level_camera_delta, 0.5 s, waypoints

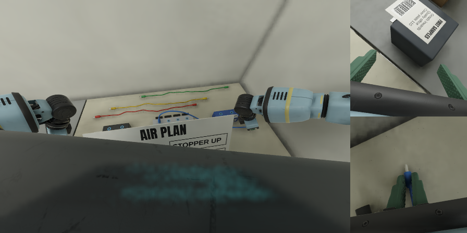R 413 547 312, 57 82 -4, -5 -1 -100, 12. L -530 484 183, -54 72 -43, -62 0 78, 110. Base. Head 6 55. Camera 573, 0 82 57, 100 0 0

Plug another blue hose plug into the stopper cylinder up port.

R457435514483507532488 L554485600507523498493
